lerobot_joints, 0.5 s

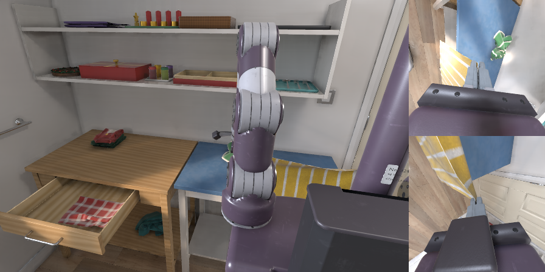R joints 10 -2 28 131 0 -15 -99, 424 -252 1095, 60 -10 -79, 80 3 60, 2. L joints 10 4 21 135 0 -16 -100, 423 250 1091, 59 10 -80, 81 -4 59, 7. Torso joints 801. Base. Camera -404 193 1537, 88 21 -42, 23 -97 1
{"right_j1.pos": 10.0, "right_j2.pos": -1.6, "right_j3.pos": 28.1, "right_j4.pos": 131.1, "right_j5.pos": -0.4, "right_j6.pos": -14.9, "right_j7.pos": -99.4, "right_grip.pos": 2, "left_j1.pos": 9.7, "left_j2.pos": 3.6, "left_j3.pos": 20.9, "left_j4.pos": 135.2, "left_j5.pos": -0.2, "left_j6.pos": -16.4, "left_j7.pos": -99.6, "left_grip.pos": 7, "t1.pos": 800.8, "forward.pos": 0.0, "left.pos": 0.0, "turn_left.pos": 0.0}

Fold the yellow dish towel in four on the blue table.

{"right_j1.pos": 9.9, "right_j2.pos": 5.6, "right_j3.pos": 30.0, "right_j4.pos": 129.9, "right_j5.pos": -0.6, "right_j6.pos": -25.9, "right_j7.pos": -99.5, "right_grip.pos": 0, "left_j1.pos": 9.8, "left_j2.pos": 7.0, "left_j3.pos": 28.7, "left_j4.pos": 130.9, "left_j5.pos": -0.5, "left_j6.pos": -26.2, "left_j7.pos": -99.4, "left_grip.pos": 7, "t1.pos": 797.0, "forward.pos": 0.0, "left.pos": -0.1, "turn_left.pos": 0.0}
